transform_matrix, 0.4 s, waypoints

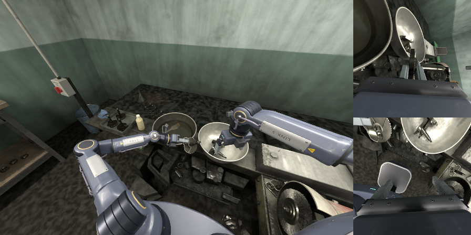R 422 -126 387, 0 0 -100, 47 -88 1, 110. L 522 103 225, 43 -80 -42, -24 -54 80, 16. Base. Head 18 42. Camera 52 4 870, 70 24 -67, 31 -95 -1
right matrix: 0.881 0.473 0.004 0.422 0.473 -0.881 -0.004 -0.126 0.002 0.005 -1.000 0.387; gripper: 0.110
left matrix: 0.872 -0.240 0.426 0.522 0.242 -0.544 -0.803 0.103 0.425 0.804 -0.417 0.225; gripper: 0.016
base: 0.000 0.000 0.000
head: 0.314 0.734

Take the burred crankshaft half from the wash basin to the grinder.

right matrix: 0.881 0.473 0.005 0.422 0.473 -0.881 -0.003 -0.126 0.003 0.005 -1.000 0.387
left matrix: 0.892 -0.122 0.434 0.484 0.387 -0.289 -0.876 0.062 0.233 0.950 -0.210 0.220; gripper: 0.000
head: 0.312 0.735
